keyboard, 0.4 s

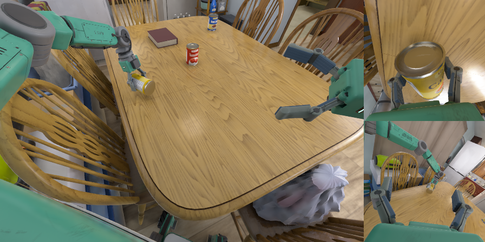R 172 160 228, -93 7 37, 34 -28 90, 116. L -206 477 629, 24 96 -15, 54 0 84, 74. Base. Head 20 50. Camera 1302, 0 77 64, 100 0 0

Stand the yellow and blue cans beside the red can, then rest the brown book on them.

L> d37 r10 w9 i6 e8 j8 x38
